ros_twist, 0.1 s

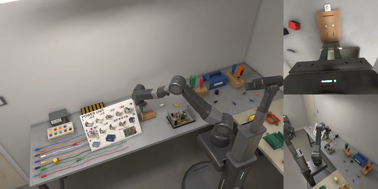R 546 448 99, 0 0 -100, -100 0 0, 19. Base. Camera -724 793 1470, 71 -20 -67, -34 -94 -8

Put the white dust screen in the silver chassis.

twist: {linear: {x: -0.001, y: 0.001, z: 0.123}, angular: {x: 0.00, y: 0.00, z: 0.00}}
gripper: {position: 0.000}
cmd_vel: {linear: {x: 0.000, y: 0.000}, angular: {z: 0.00}}
